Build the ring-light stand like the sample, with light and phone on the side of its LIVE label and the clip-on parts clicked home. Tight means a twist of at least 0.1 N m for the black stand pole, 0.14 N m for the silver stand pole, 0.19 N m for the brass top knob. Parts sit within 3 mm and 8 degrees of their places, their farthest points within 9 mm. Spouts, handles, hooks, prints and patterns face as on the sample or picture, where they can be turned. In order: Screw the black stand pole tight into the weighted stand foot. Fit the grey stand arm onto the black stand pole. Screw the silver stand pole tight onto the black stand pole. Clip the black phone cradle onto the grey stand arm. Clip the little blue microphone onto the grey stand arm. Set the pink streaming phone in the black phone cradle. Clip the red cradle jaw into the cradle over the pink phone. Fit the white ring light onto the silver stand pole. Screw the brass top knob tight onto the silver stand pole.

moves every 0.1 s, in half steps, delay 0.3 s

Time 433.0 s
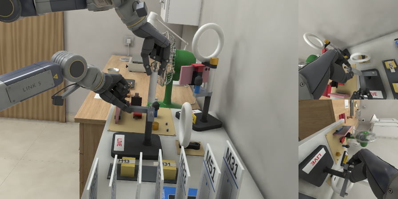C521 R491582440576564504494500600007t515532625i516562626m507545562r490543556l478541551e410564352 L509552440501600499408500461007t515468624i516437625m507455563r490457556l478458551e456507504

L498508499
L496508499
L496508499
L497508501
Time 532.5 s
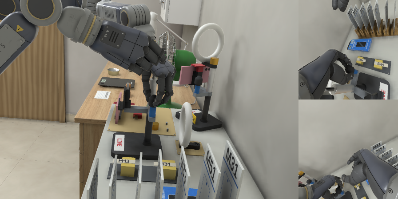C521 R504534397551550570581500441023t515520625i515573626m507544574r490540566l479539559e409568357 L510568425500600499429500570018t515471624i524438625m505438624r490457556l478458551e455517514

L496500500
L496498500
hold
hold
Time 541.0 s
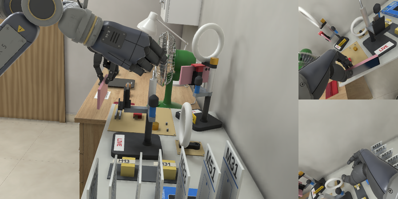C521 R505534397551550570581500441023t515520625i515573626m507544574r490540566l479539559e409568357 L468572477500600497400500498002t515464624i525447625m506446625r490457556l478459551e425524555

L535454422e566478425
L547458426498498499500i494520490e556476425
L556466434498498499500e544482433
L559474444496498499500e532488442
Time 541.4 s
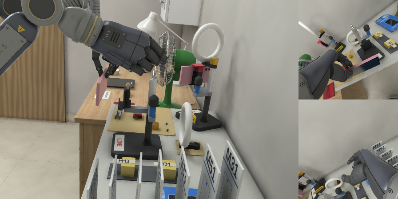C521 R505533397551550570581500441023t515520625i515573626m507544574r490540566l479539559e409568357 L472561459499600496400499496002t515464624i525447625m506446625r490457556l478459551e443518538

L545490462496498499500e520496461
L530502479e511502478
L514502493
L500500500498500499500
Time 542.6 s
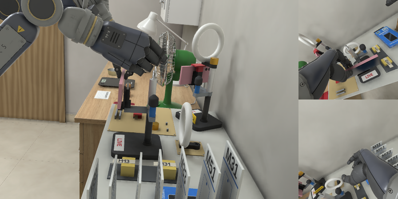C521 R505534397551550570581500441023t515520625i515573626m507544574r490540566l479539559e409568357 L487558445502600491401501490002t515464624i524447625m506446625r490457556l478459551e451516525

L497498501
hold
Lt506464481i494521489
hold
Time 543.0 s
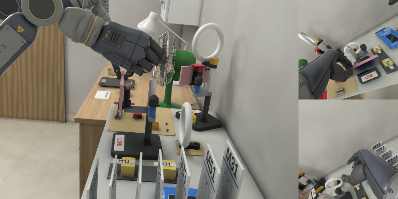C521 R505534397551550570581500441023t515520625i515573626m507544574r490540566l479539559e409568357 L486559445503600491401502488002t515464624i524447625m506446625r490457556l478459551e451517525

L498498499
L498502499
L498506499
L497508501
L497508501
L497508501
L498506499
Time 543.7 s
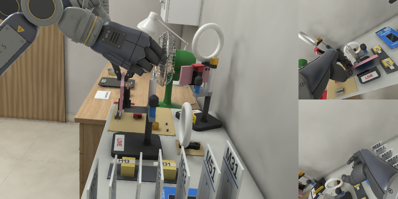C521 R505534397551550570581500441023t515520625i515573626m507544574r490540566l479539559e409568357 L487560445503600491401502488002t515464624i524447625m506446625r490457556l478459551e451518525

L498504499
hold
L497498501
hold
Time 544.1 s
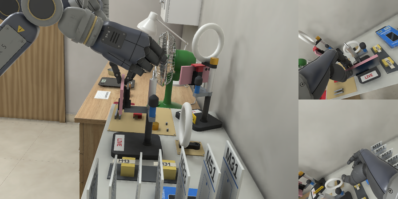C521 R505534397551550570581500441023t515520625i515573626m507544574r490540566l479539559e409568357 L487562445503600491401502488002t515464624i524447625m506446625r490457556l478459551e451519525

hold
Lt507465482
L498500499t503481493i497511495m499509495
Lt499500500i500501500m500501500
Lt500501500i500498500m500498500
Lt500502500i500497500m500497500
L497500501t500502500i500496500m500496500
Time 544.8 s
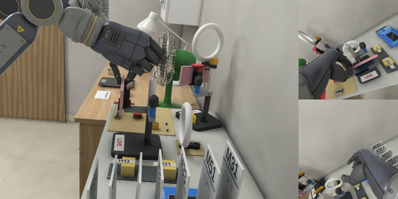C521 R504534397551550570581500441023t515520625i515573626m507544574r490540566l479539559e409568357 L487563445503600491401502488004t515465624i524447626m506446625r490457556l478459551e451519525

Lt500506500i500491500m500492500r500501502l500501501
Lt500507500i500491500m500492500r500503503l501503503
Lt500504500r500501505l501502505
Lr500501503l500501503
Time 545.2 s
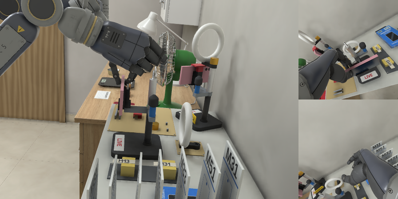C521 R505534397551550570581500441023t515520625i515573626m507544574r490540566l479539559e409568357 L487563445503600491401502488013t515469625i524441626m506440625r490457556l478459551e451519525

Lr500500502l500500502
L498492499t500499500r500501505l500500502
L498480499l501500502
L497468501t500507500i499492500m500492500e499478502
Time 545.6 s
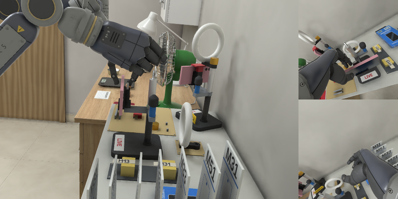C521 R505534397551550570581500441023t515520625i515573626m507544574r490540566l479539559e409568357 L487563445503600491401502488023t515473625i524435626m506435625r490459561l478461556e451519525

L496458505t500512500i499487500m500487500l501500502
L493458523502502501500r500500501
L488472553504504501500i500495500
L487496577504506501500m500499500l500500501
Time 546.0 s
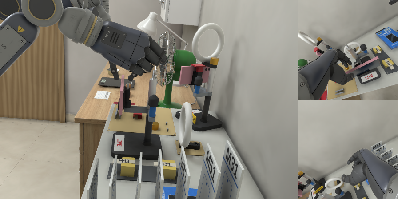C521 R505534397551550570581500441023t515520625i515573626m507544574r490540566l479539559e409568357 L487556446503600491401502488036t515478625i523428626m506428625r490460565l479461558e451515525

L492524585504506501500e450522577
L501544584504504501500e446526571
Re504502501 L508554578504504501500e444534564
L512560574504504501500e444538553
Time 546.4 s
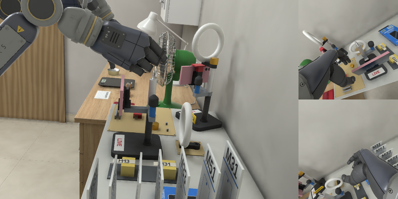C521 R504534397551550570581500441023t515520625i515573626m507544574r490540566l479539559e409568357 L485556460502600493400502492047t515484625i523423626m506422625r490460566l479461559e443517539

Re496496499 L516562569504504501500e448536544
L520566564e454538534
L525568562503502499500e460538525
L529568557504504500500e467530519
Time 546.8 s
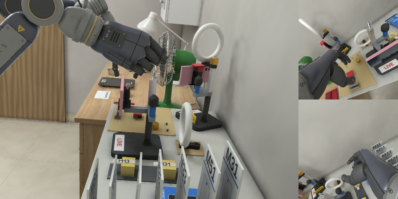C521 R505533397551550570581500441023t515520625i515573626m507544574r490540566l479539559e409568357 L488569477501600496400500495047t515484625i523423626m506422625r490460566l479461560e430524551

L529574552e474532511
L528576543503504499500
L525578534503504499500
L517568522
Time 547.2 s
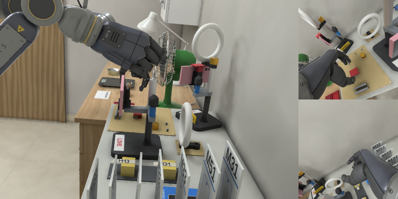C521 R505534397551550570581500441023t515520625i515573626m507544574r490540566l479539559e409568357 L494585490500600498400500498047t515484625i523423626m506422625r490460566l479461560e422532556

L507548509e500520494
L501526503503500499500e504508495
hold
L498500499500500500500
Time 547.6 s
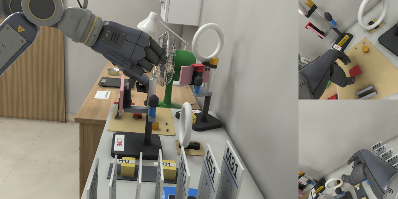C521 R505534397551550570581500441023t515520625i515573626m507544574r490540566l479539559e409568357 L499600496500600499400500499047t515484625i523423626m506422625r490460566l479461560e420539555

hold
L498498499
L498506499
L499518497
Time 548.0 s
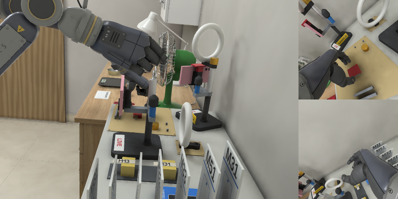C521 R505534397551550570581500441023t515520625i515573626m507544574r490540566l479539559e409568357 L499601496500600500400500500047t515484625i523423626m506422625r490460566l479461560e420539555

L501528498
L500530500
L498526499
L497516501
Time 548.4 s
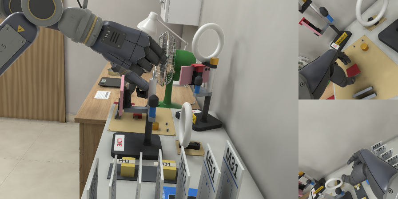C521 R505534397551550570581500441023t515520625i515573626m507544574r490540566l479539559e409568357 L499605496500600500400500500047t515484625i523423626m506422625r490460566l479461560e420542554

L496508499
hold
hold
Lt500495500i500505500m500504500
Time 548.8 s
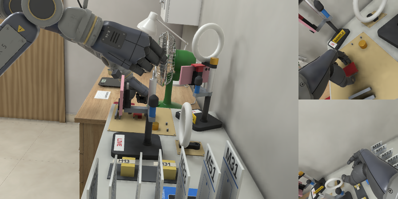C521 R505534397551550570581500441023t515520625i515573626m507544574r490540566l479539559e409568357 L499609496500600500400500500047t515484625i523423626m506422625r490460566l479461560e420545554

Lt500494500m500505500
Lt500494500i500506500m500505500
Lt500495500i500506500m500505500
Lt500496500i500506500m500505500
Lt500495500i500506500m500505500
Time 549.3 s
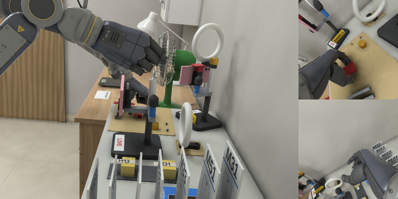C521 R505534397551550570581500441023t515520625i515573626m507544574r490540566l479539559e409568357 L499609496500600500400500500038t515480625i523427626m506426625r490460566l479461560e420545554

Lt501500500i500501500m500505500
Lt501492498i500505499m500503499
Lt502476493i499512496m499509496r500500497l500499498
Lt503463486i498518494m499515493l501500497
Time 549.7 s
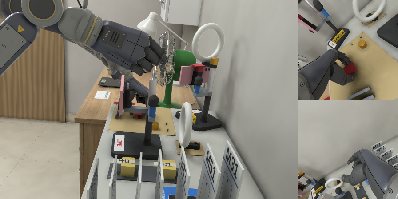C521 R505534397551550570581500441023t515520625i515573626m507544574r490540566l479539559e409568357 L499609496500600500400500500030t515477625i524432626m506431625r490460566l479461560e420545554

Lt504461484i497520493m499517493r500500497l501500497
Lt505461484i497521493m499518493r500500497l501499497
Lr500500497l501500498
Lr500500497l500500498
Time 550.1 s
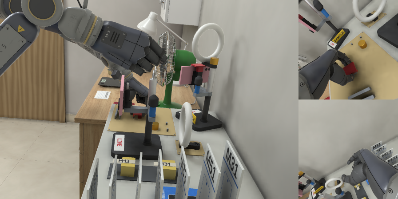C521 R505534397551550570581500441023t515520625i515573626m507544574r490540566l479539559e409568357 L499609496500600500400500500027t514475624i524433625m506433625r490460564l479461557e420545554

Lm500518492r500500497l500500498
L498496499
L498486499r500499497l500499498
L498472499e507480503
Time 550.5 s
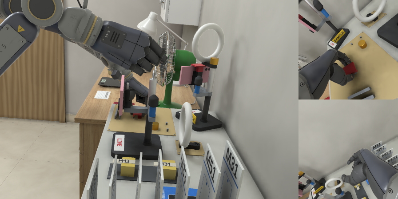C521 R505534397551550570581500441023t515520625i515573626m507544574r490540566l479539559e409568357 L499609496500600500400500500027t514475624i524434626m505433625r490460560l479461554e420545554

L498462499
L499452497t506461483r499499499l500499499
L501430492
L503410486e522450500
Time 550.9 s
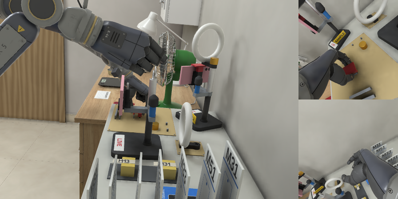C521 R505534397551550570581500441023t515520625i515573626m507544574r490540566l479539559e409568357 L499605496500600500400500500027t514475624i525434626m507433625r491459557l479460552e420541555

L505402472500498500500r500498499e533444492
L508404458e545446479
L510410444499498502500
L509416435500496500500
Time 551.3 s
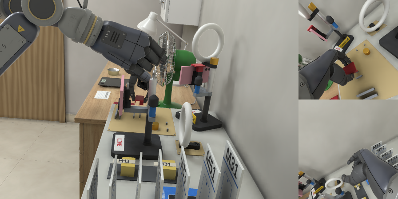C521 R505534397551550570581500441023t515520625i515573626m507544574r490540566l479539559e409568357 L500589494500600500400500499026t514475624i525433626m507433625r490458556l478459551e424532555

L504424424
L498432418500498500500e558458446
L490440412500496500500e555456438
L483448407500496500500e553466431
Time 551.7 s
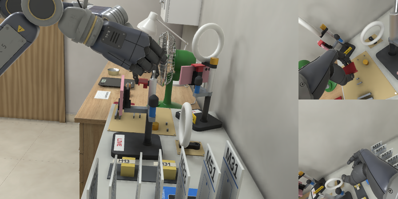C521 R505534397551550570581500441023t515520625i515573626m507544574r490540566l479539559e409568357 L502570481500600500400500497026t514475624i525433626m507433625r490457556l478459551e436522546

L476456404500496500500e548470427
L467464405e543472424
L454474409500496500500e537478422
L452482416498496499500e530484430
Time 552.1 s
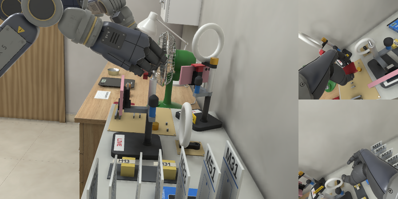C521 R505533397551550570581500441023t515520625i515573626m507544574r490540566l479539559e409568357 L500557461500600499400500495026t514475624i525433626m507433625r490457556l478459551e447514531

L459498441498496499500
L472510467
L485510488
hold
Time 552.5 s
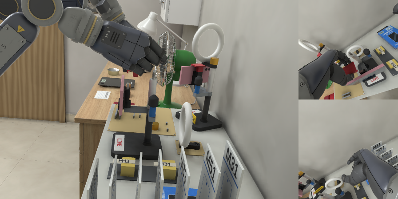C521 R504534397551550570581500441023t515520625i515573626m507544574r490540566l479539559e409568357 L491552441500600499400500492026t514475624i525433626m507433625r490457556l478459551e454510517

hold
hold
hold
hold
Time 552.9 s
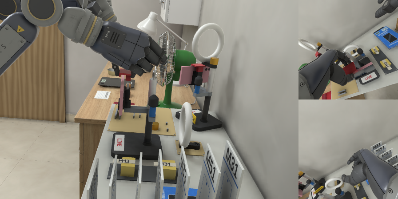C521 R505534397551550570581500441023t515520625i515573626m507544574r490540566l479539559e409568357 L488554439500600499400500491026t514475624i525433626m507433625r490457556l478459551e454511515

L498500499
L498504499
L497506501t507462484i496522492
L497508501498498499500
L499508502
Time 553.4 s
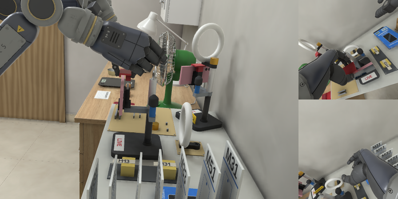C521 R504534397551550570581500441023t515520625i515573626m507544574r490540566l479539559e409568357 L488555438500600499400500491026t514475624i525433626m507433625r490457556l478459551e454511515

L497510501500500500500
L497510501
L497510501t503461483m499516493
L497508501
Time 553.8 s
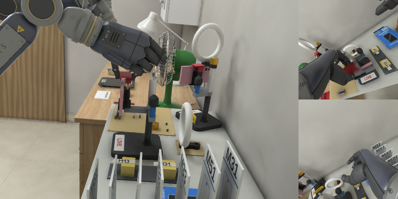C521 R505534397551550570581500441023t515520625i515573626m507544574r490540566l479539559e409568357 L488557439500600498400500490026t517475624i523433626m506434625r490457556l478459551e455512515

L497512501
L497514501
L499514502
L497508501
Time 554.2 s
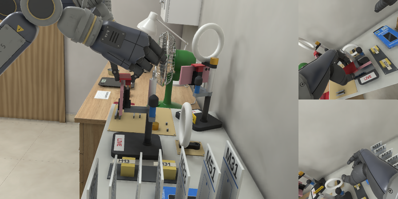C521 R504533397551550570581500441023t515520625i515573626m507544574r490540566l479539559e409568357 L488558438501600498400501490026t516475624i523433626m506434624r490457556l478459551e455513515

L497504501
L497502501t503461483
hold
hold
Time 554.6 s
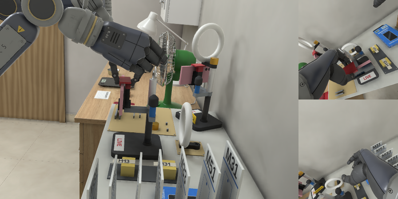C521 R504534397551550570581500441023t515520625i515573626m507544574r490540566l479539559e409568357 L488560439500600498400500490026t516475624i523433626m506433624r490457556l478459551e455515516

hold
hold
L498502499t504458481i498524491m500519492
L498508499t504457480
L497512501
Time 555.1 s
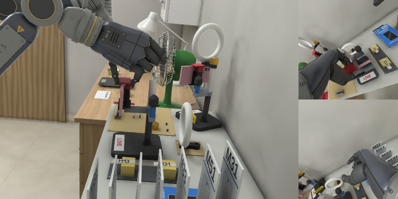C521 R505534397551550570581500441023t515520625i515573626m507544574r490540566l479539559e409568357 L488561439500600498400500490026t515475624i523433626m506433625r490457556l478459551e455515516

L498514499i495523491
L498516499
L498518499
hold
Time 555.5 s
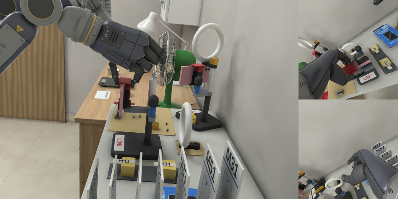C521 R504533397551550570581500441023t515520625i515573626m507544574r490540566l479539559e409568357 L488561439501600498401501490026t514475624i525434625m508433625r490457556l478459551e455515515

hold
L497520501
L497526501
L498530499
L497532501
L497532501
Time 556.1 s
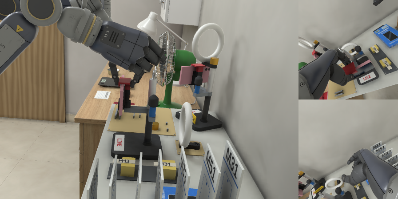C521 R504534397551550570581500441023t515520625i515573626m507544574r490540566l479539559e409568357 L488561438501600498401501490026t513475624i524435625m508433624r490457556l478459551e455516515

L497534501
hold
hold
L497522501
L497510501
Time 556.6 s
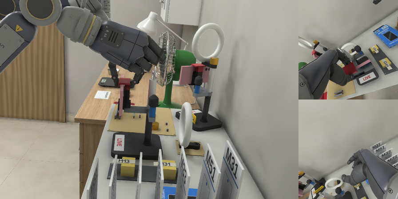C521 R504533397551550570581500441023t515520625i515573626m507544574r490540566l479539559e409568357 L488562438502600497401501490026t513475624i524435625m508434624r490457556l478459551e455516515

L497502501
L497492501
L496492500
Lt507456480i497522492m497520491
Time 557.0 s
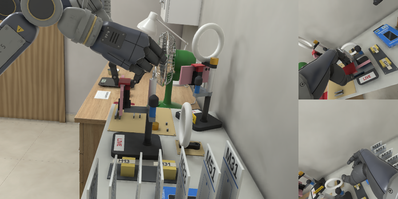C521 R505534397551550570581500441023t515520625i515573626m507544574r490540566l479539559e409568357 L489561438500600498401500490026t513475624i524435625m508433624r490457556l478459551e455516515

L496494500
hold
L496498500
hold
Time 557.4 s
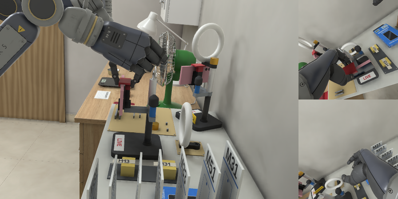C521 R505534397551550570581500441023t515520625i515573626m507544574r490540566l479539559e409568357 L488561438500600498400500490026t513475624i524434625m505433625r490457556l478459551e455516515

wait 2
Lt505462484i497520493m500518492
Lt502483496i499509498m500508498
Lt500501500i500499500m500499500
Lt500502500i500498500m500498500
Lt500503500i500497500m500498500
Lt500503500i500497500m500497500
Lt501508500i499491500m500491500r500502504l500500502
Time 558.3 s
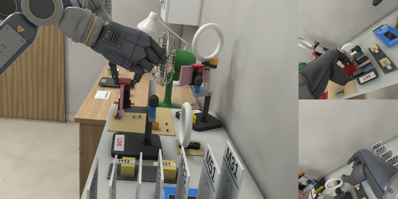C521 R505534397551550570581500441023t515520625i515573626m507544574r490540566l479539559e409568357 L488561438500600498400500490030t513477624i525432626m505431625r490457556l478459551e455516515

Lt502506500i499493500m500491500l500501503
Lt502503500m501496500r500502507l501502506
Lm501501500
Lr500500504l500500503
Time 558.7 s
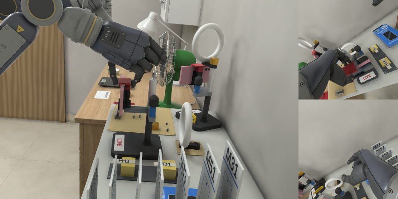C521 R504534397551550570581500441023t515520625i515573626m507544574r490540566l479539559e409568357 L488561438500600498400500490043t513482624i524425626m505424626r490458558l478459552e455516515

L500488500t500499500i500501500r500500502l500500502
L500474500t500497500i500503500m500503500r500500502l500500502
L503464508t500495499i500504499m500503499
L510464519500502500500t500499500i500502500m500502500
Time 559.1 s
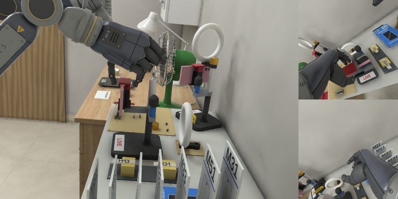C521 R505534397551550570581500441023t515520625i515573626m507544574r490540566l479539559e409568357 L488561438500600498400500490046t515484624i524423626m506423626r490459564l478460558e455516515

L529476540t500496499i500503499m500502499
L551492561500504500500t500500501i500499500m500501500e482500546
L569506564500504500500i500499500e481510548
L579516555500504500500i500499500e490518526
